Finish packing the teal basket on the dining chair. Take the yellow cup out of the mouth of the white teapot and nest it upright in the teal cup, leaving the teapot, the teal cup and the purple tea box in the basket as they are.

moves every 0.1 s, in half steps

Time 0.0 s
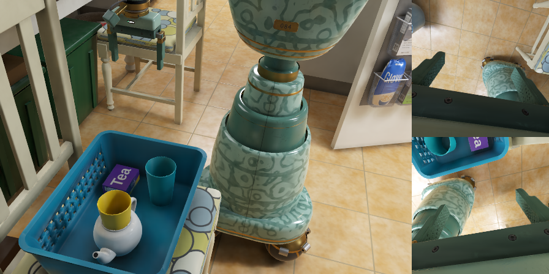C538 R467614465500600499404501527110e432540526 L623595366501600500404501527110e665548424

hold
R498506486496500501500
R497518463491500502500
R495528439490500503500
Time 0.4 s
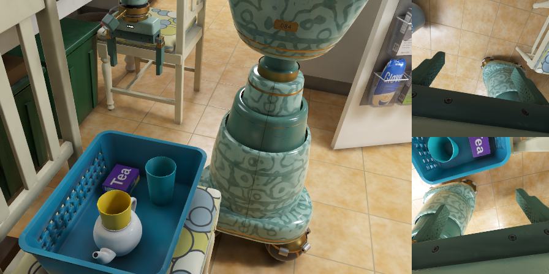C538 R467617460499600496404501527110e433544525 L623595366501600500404501527110e665548424

R494536421487500503500
R493542411485500505500 L501498502
R493542409485500505500
R493542409485500505500
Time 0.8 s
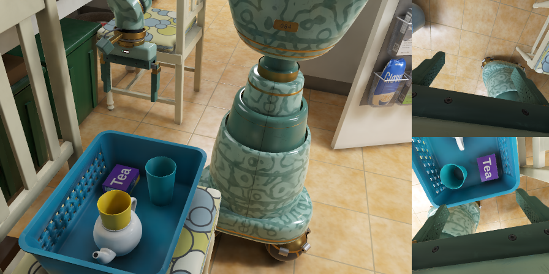C538 R465626442497599487404501527110e440559517 L623595366501600500404501527110e666548424

R493542409485500505500 L500500500
R492542407485500505500
R492542407485500505500
R493542409484500506500
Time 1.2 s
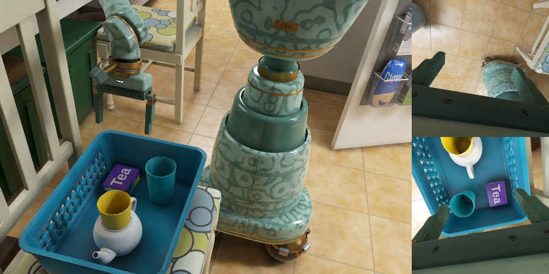C538 R463635422494597478404500527110e448570506 L623595366501600500404501527110e665548424

R493542409484500506500
R493540411485500505500
R493536417485500505500
R493530427485500505500
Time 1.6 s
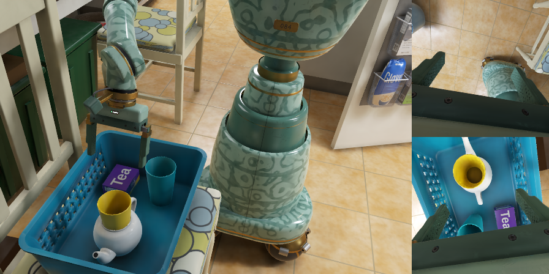C538 R462644404492595469404500526110e457576493 L623595366501600500404501527110e665548424

R495524441484500506500
R496514464487500503500
R498506486
hold
